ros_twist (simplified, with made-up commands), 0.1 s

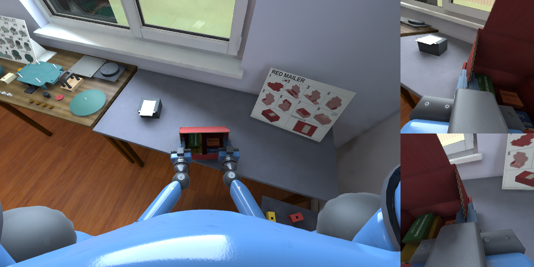R 508 -153 110, 98 -3 -19, -4 -100 -3, 6. L 509 76 108, 98 2 -20, 3 -100 3, 6. Base. Head -2 59. Camera 98 -3 867, 51 -2 -86, -4 -100 0

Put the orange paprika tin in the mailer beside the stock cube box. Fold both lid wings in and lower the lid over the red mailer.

right_twist: {linear: {x: -0.003, y: -0.001, z: -0.016}, angular: {x: -0.01, y: -0.17, z: 0.05}}
right_gripper: {position: 0.001}
left_twist: {linear: {x: -0.005, y: -0.002, z: -0.017}, angular: {x: 0.03, y: -0.17, z: -0.01}}
left_gripper: {position: 0.000}
cmd_vel: {linear: {x: 0.000, y: 0.000}, angular: {z: 0.00}}
head: {pan: 0.00, tilt: 0.00}
